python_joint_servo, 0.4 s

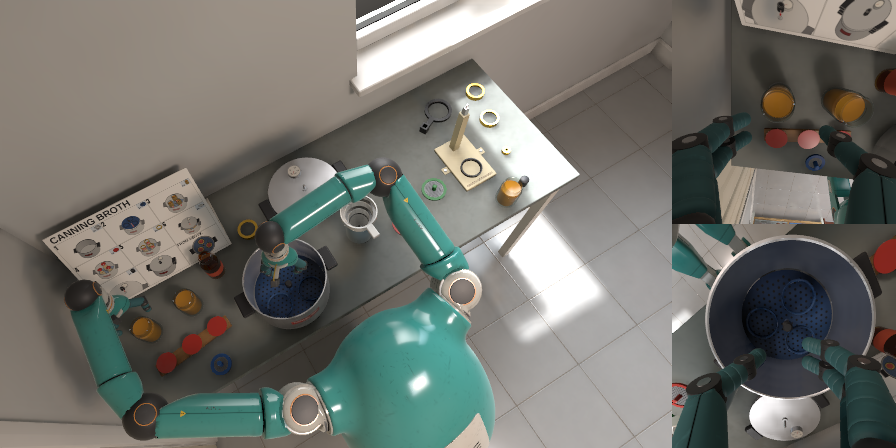R joints 145 36 -81 94 117 -89 38, 412 72 182, 0 1 -100, 62 78 1, 39, tips 0 -29 146, 12 28 146, -12 28 147. L joints 137 89 -100 70 -71 97 -82, 552 476 174, 0 -1 -100, 0 -100 1, 75, tips 0 48 146, 12 -44 147, -12 -44 147. Torso joints 350. Base. Camera -39 151 1424, 35 -20 -92, -59 -81 -5
right.servo_j([2.523, 0.628, -1.416, 1.646, 2.043, -1.547, 0.657])
right.gripper.move(0.039)
right.move_thumb(0.000, -0.029, 0.146)
right.move_index(0.012, 0.028, 0.146)
right.move_middle(-0.012, 0.028, 0.147)
left.servo_j([2.391, 1.560, -1.754, 1.224, -1.247, 1.694, -1.427])
left.gripper.move(0.075)
left.move_thumb(0.000, 0.048, 0.146)
left.move_index(0.012, -0.044, 0.147)
left.move_middle(-0.012, -0.044, 0.147)
torso.move(0.350)
base.move(0.000, 0.000, 0.000)

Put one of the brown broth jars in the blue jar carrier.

right.servo_j([2.516, 0.921, -1.381, 1.875, 2.093, -1.599, 0.615])
right.gripper.move(0.040)
left.servo_j([2.360, 1.558, -1.760, 1.225, -1.251, 1.650, -1.436])
left.gripper.move(0.065)
left.move_thumb(0.000, 0.040, 0.146)
left.move_index(0.012, -0.038, 0.147)
left.move_middle(-0.012, -0.038, 0.147)
